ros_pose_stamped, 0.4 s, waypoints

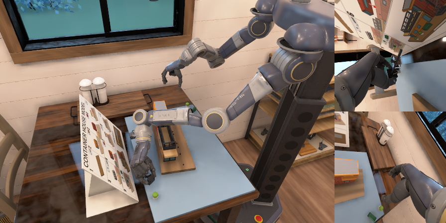R 485 -113 212, -2 -3 -100, 93 -37 0, 68, tips 15 5 125, 24 88 126, 6 88 125, -10 40 66, -21 39 60. L 528 379 67, -59 41 -69, -54 -84 -4, 16, tips 15 -26 124, 16 -68 125, 6 -45 62, -10 -42 56, -22 -42 51. Base. Camera 413 890 787, 8 -79 -61, -99 -10 1
right_pose: {position: {x: 0.4850, y: -0.1133, z: 0.2124}, orientation: {x: 0.827, y: 0.562, z: -0.014, w: 0.007}}
right_gripper: {position: 0.0676}
right_thumb: {thumb_x: 0.0151, thumb_y: 0.0054, thumb_z: 0.1245}
right_index: {index_x: 0.0235, index_y: 0.0878, index_z: 0.1256}
right_middle: {middle_x: 0.0061, middle_y: 0.0883, middle_z: 0.1254}
right_ring: {ring_x: -0.0098, ring_y: 0.0399, ring_z: 0.0660}
right_little: {little_x: -0.0212, little_y: 0.0389, little_z: 0.0598}
left_pose: {position: {x: 0.5283, y: 0.3786, z: 0.0668}, orientation: {x: -0.885, y: 0.251, z: 0.370, w: 0.128}}
left_gripper: {position: 0.0157}
left_thumb: {thumb_x: 0.0153, thumb_y: -0.0257, thumb_z: 0.1240}
left_index: {index_x: 0.0157, index_y: -0.0676, index_z: 0.1250}
left_middle: {middle_x: 0.0065, middle_y: -0.0453, middle_z: 0.0623}
left_ring: {ring_x: -0.0100, ring_y: -0.0421, ring_z: 0.0562}
left_little: {little_x: -0.0217, little_y: -0.0415, little_z: 0.0510}
base: {forward: 0.0000, left: 0.0000, turn_left: 0.000}

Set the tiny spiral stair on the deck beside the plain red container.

right_pose: {position: {x: 0.4846, y: -0.1131, z: 0.2126}, orientation: {x: 0.827, y: 0.562, z: -0.014, w: 0.008}}
right_gripper: {position: 0.0675}
right_thumb: {thumb_x: 0.0150, thumb_y: 0.0057, thumb_z: 0.1246}
right_index: {index_x: 0.0235, index_y: 0.0880, index_z: 0.1256}
right_middle: {middle_x: 0.0060, middle_y: 0.0887, middle_z: 0.1254}
right_ring: {ring_x: -0.0098, ring_y: 0.0399, ring_z: 0.0658}
right_little: {little_x: -0.0209, little_y: 0.0388, little_z: 0.0598}
left_pose: {position: {x: 0.5090, y: 0.3624, z: 0.1133}, orientation: {x: -0.901, y: 0.292, z: 0.300, w: 0.115}}
left_gripper: {position: 0.0007}
left_thumb: {thumb_x: 0.0163, thumb_y: -0.0388, thumb_z: 0.1209}
left_index: {index_x: 0.0172, index_y: -0.0551, index_z: 0.1219}
left_middle: {middle_x: 0.0065, middle_y: -0.0445, middle_z: 0.0631}
left_ring: {ring_x: -0.0105, ring_y: -0.0416, ring_z: 0.0567}
left_little: {little_x: -0.0211, little_y: -0.0406, little_z: 0.0517}
base: {forward: 0.0000, left: 0.0001, turn_left: 0.000}
